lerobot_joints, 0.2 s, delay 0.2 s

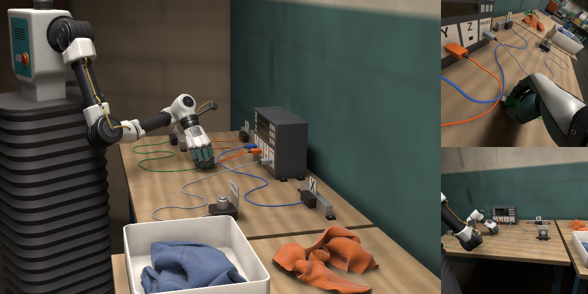R joints -4 26 103 -13 -103 117, 335 -479 18, 21 -9 -97, -41 -91 0, 24, tips 15 25 124, 21 64 125, 4 63 126, -13 63 122, -27 64 109. Torso joints 367. Base. Camera -924 -1976 641, 63 72 -28, 75 -66 -1
{"j1.pos": -3.8, "j2.pos": 25.9, "j3.pos": 103.0, "j4.pos": -13.1, "j5.pos": -103.1, "j6.pos": 117.1, "grip.pos": 25, "thumb_x.pos": 15.2, "thumb_y.pos": 24.8, "thumb_z.pos": 124.3, "index_x.pos": 20.8, "index_y.pos": 63.6, "index_z.pos": 125.4, "middle_x.pos": 4.3, "middle_y.pos": 63.5, "middle_z.pos": 125.5, "ring_x.pos": -12.7, "ring_y.pos": 62.6, "ring_z.pos": 121.5, "little_x.pos": -27.4, "little_y.pos": 63.9, "little_z.pos": 109.2, "t1.pos": 367.4, "forward.pos": 0.0, "left.pos": 0.0, "turn_left.pos": 0.0}

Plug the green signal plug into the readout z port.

{"j1.pos": -3.5, "j2.pos": 26.0, "j3.pos": 103.4, "j4.pos": -13.1, "j5.pos": -103.9, "j6.pos": 116.7, "grip.pos": 7, "thumb_x.pos": 16.4, "thumb_y.pos": 42.6, "thumb_z.pos": 119.3, "index_x.pos": 20.8, "index_y.pos": 56.6, "index_z.pos": 122.2, "middle_x.pos": 4.3, "middle_y.pos": 60.6, "middle_z.pos": 123.3, "ring_x.pos": -12.7, "ring_y.pos": 59.6, "ring_z.pos": 121.5, "little_x.pos": -27.1, "little_y.pos": 62.0, "little_z.pos": 109.2, "t1.pos": 367.4, "forward.pos": -0.1, "left.pos": 0.0, "turn_left.pos": 0.0}
